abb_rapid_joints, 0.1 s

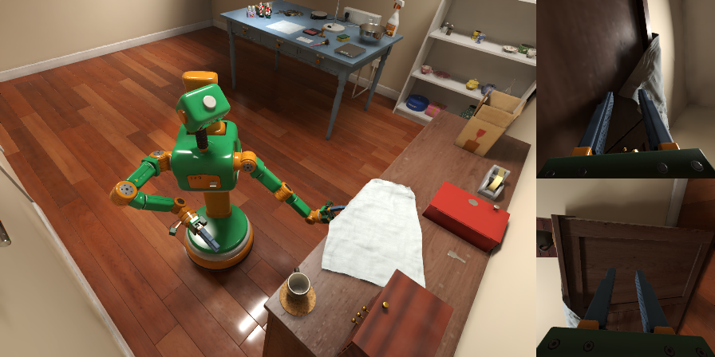R joints 104 23 -133 134 161 62 -147, 390 66 627, 67 70 -26, -19 -18 -97, 30. L joints 8 45 10 15 50 87 -81, 251 609 663, 40 53 75, -44 -60 66, 37. Torso joints 415. Camera 908 200 1554, -69 6 -72, 4 100 5
T_ROB_R: MoveAbsJ [103.9,22.7,-132.6,133.7,161.1,61.7,-147.2], vmax, fine, tool0;
T_ROB_R: g_MoveTo 29.8;
T_ROB_L: MoveAbsJ [7.6,45.3,10.0,14.9,50.1,86.7,-81.1], vmax, fine, tool0;
T_ROB_L: g_MoveTo 37.0;
Set_torso [415.5];

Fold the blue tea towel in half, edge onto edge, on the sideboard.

T_ROB_R: MoveAbsJ [103.6,22.7,-132.7,133.6,160.9,61.8,-147.2], vmax, fine, tool0;
T_ROB_L: MoveAbsJ [-4.0,43.3,18.4,32.1,50.6,79.0,-87.6], vmax, fine, tool0;
Set_torso [416.6];
